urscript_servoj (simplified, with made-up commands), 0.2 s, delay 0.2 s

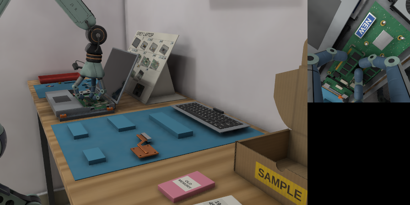R joints 4 18 115 2 46 -12, 369 -24 24, -16 3 -99, 98 11 -16, 26, tips 0 -33 134, 6 5 132, -19 11 132. Torso joints 210. Base. Camera 99 -1183 345, 41 87 -28, 90 -43 -2
servoj([0.0725, 0.3083, 2.0114, 0.0390, 0.8058, -0.2059])
rq_move(209)
set_thumb([0.000, -0.033, 0.134])
set_index([0.006, 0.005, 0.132])
set_middle([-0.019, 0.011, 0.132])
set_torso([0.210])
set_base([0.000, 0.000, 0.0000])

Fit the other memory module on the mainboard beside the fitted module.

servoj([0.0725, 0.3155, 2.0136, 0.0397, 0.7960, -0.2064])
rq_move(214)
set_thumb([0.000, -0.031, 0.133])
set_index([0.005, 0.003, 0.130])
set_middle([-0.019, 0.010, 0.132])
set_base([0.000, 0.000, -0.0003])
